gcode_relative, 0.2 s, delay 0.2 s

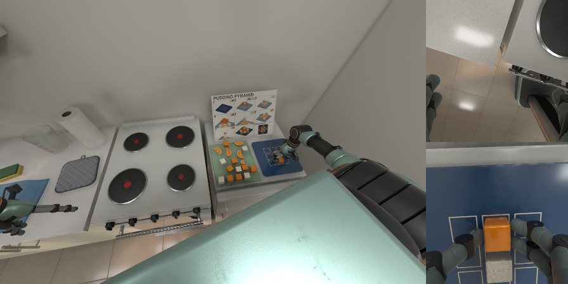R 337 -573 42, -4 6 -100, 25 97 4, 29, tips 0 -23 146, 12 23 147, -12 23 146. L 419 457 244, 0 0 -100, 0 -100 0, 126, tips 0 75 145, 12 -74 147, -12 -74 147. Base. Head -24 54. Camera 119 -30 790, 54 -24 -81, -41 -91 0

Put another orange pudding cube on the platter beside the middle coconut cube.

T1 G91 G1 X0.9 Y4.9 Z15.2 A0.0 B0.1 C0.5 S38.0
T1 M100 (thumb) 0.0 -1.1 0.0
